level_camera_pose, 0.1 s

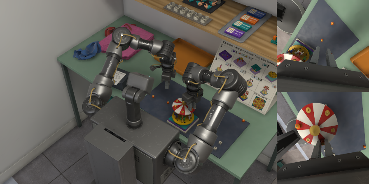R 218 1407 1255, 0 100 0, 80 0 60, 13. L 100 1408 1436, 0 100 0, 26 0 97, 22. Base. Camera 1566, -3 71 70, 100 5 0
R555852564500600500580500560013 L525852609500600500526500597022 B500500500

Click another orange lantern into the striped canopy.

R555852564500600500580500560028
